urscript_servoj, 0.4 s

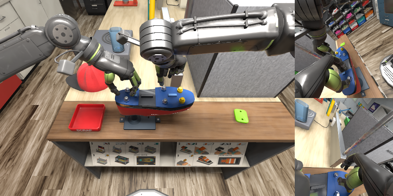R joints 108 20 -99 109 71 -100 116, 473 -59 1054, 3 -2 -100, 87 -50 4, 30, tips 15 25 124, 24 69 125, 6 70 125, -10 40 66, -21 39 60. L joints 84 45 -71 110 105 -69 -22, 415 74 1048, -1 -4 -100, -9 100 -3, 30, tips 15 -24 124, 24 -69 125, 6 -69 125, -10 -40 66, -21 -39 60. Torso joints 428. Base. Head 0 50. Camera 101 1 1392, 64 0 -77, 0 -100 0
servoj([1.8924, 0.3437, -1.7238, 1.9005, 1.2344, -1.7472, 2.0203]) # right
rq_move(176) # right
set_thumb([0.015, 0.025, 0.124]) # right
set_index([0.024, 0.069, 0.125]) # right
set_middle([0.006, 0.070, 0.125]) # right
set_ring([-0.010, 0.040, 0.066]) # right
set_little([-0.021, 0.039, 0.060]) # right
servoj([1.4605, 0.7867, -1.2469, 1.9125, 1.8334, -1.1958, -0.3780]) # left
rq_move(176) # left
set_thumb([0.015, -0.024, 0.124]) # left
set_index([0.024, -0.069, 0.125]) # left
set_middle([0.006, -0.069, 0.125]) # left
set_ring([-0.010, -0.040, 0.066]) # left
set_little([-0.021, -0.039, 0.060]) # left
set_torso([0.428])
set_base([0.000, 0.000, 0.0000])
set_head([-0.0008, 0.8724])

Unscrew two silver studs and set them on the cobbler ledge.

servoj([1.8629, 0.3478, -1.7429, 1.9141, 1.2021, -1.7352, 2.0404]) # right
servoj([1.4311, 0.7854, -1.2567, 1.9016, 1.8132, -1.1784, -0.4011]) # left
rq_move(175) # left
